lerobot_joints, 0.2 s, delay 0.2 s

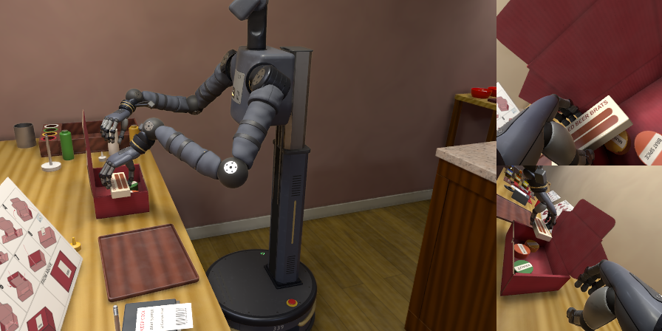R joints 29 40 -26 97 78 -54 -33, 583 -174 933, 23 30 -93, 56 74 38, 36, tips 15 21 124, 21 72 126, 4 73 126, -13 73 121, -27 75 109. L joints 34 32 -41 107 14 -81 48, 584 177 896, 12 2 -99, -99 -7 -12, 54, tips 15 -11 124, 21 -79 125, 4 -79 125, -13 -80 122, -27 -76 109. Torso joints 714. Base. Camera 554 1522 1480, -28 -88 -37, -96 29 2
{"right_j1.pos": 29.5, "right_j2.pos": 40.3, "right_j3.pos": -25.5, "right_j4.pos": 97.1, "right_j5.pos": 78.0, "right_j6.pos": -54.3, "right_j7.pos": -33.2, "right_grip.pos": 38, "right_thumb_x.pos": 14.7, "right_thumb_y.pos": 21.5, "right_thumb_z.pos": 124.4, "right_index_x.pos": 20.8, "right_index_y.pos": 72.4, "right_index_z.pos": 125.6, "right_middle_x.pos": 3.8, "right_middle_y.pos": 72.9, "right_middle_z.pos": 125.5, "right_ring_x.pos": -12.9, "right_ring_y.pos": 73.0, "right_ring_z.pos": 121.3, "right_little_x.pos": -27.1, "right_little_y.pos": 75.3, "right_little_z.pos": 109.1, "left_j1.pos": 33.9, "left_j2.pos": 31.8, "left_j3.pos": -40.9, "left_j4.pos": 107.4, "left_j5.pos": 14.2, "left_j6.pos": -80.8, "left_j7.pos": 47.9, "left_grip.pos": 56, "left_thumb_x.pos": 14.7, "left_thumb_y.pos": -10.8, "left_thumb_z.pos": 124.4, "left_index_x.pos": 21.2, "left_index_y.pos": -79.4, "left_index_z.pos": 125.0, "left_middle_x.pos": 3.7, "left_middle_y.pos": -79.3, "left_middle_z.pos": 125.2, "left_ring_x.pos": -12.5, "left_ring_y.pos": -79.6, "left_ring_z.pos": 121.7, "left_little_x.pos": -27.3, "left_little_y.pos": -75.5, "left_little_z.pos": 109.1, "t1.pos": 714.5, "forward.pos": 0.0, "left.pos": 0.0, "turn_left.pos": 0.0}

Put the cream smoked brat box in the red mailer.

{"right_j1.pos": 29.4, "right_j2.pos": 40.3, "right_j3.pos": -25.5, "right_j4.pos": 97.2, "right_j5.pos": 78.1, "right_j6.pos": -54.3, "right_j7.pos": -33.3, "right_grip.pos": 38, "right_thumb_x.pos": 14.8, "right_thumb_y.pos": 21.4, "right_thumb_z.pos": 124.4, "right_index_x.pos": 20.7, "right_index_y.pos": 72.5, "right_index_z.pos": 125.6, "right_middle_x.pos": 3.7, "right_middle_y.pos": 73.5, "right_middle_z.pos": 125.9, "right_ring_x.pos": -12.9, "right_ring_y.pos": 73.1, "right_ring_z.pos": 121.3, "right_little_x.pos": -27.1, "right_little_y.pos": 75.5, "right_little_z.pos": 109.1, "left_j1.pos": 39.3, "left_j2.pos": 17.4, "left_j3.pos": -47.5, "left_j4.pos": 99.0, "left_j5.pos": 6.7, "left_j6.pos": -84.5, "left_j7.pos": 50.6, "left_grip.pos": 40, "left_thumb_x.pos": 15.1, "left_thumb_y.pos": -24.8, "left_thumb_z.pos": 122.6, "left_index_x.pos": 21.1, "left_index_y.pos": -72.9, "left_index_z.pos": 124.4, "left_middle_x.pos": 3.8, "left_middle_y.pos": -74.7, "left_middle_z.pos": 124.4, "left_ring_x.pos": -12.5, "left_ring_y.pos": -77.7, "left_ring_z.pos": 121.6, "left_little_x.pos": -27.2, "left_little_y.pos": -75.9, "left_little_z.pos": 109.1, "t1.pos": 714.8, "forward.pos": 0.0, "left.pos": 0.0, "turn_left.pos": 0.0}
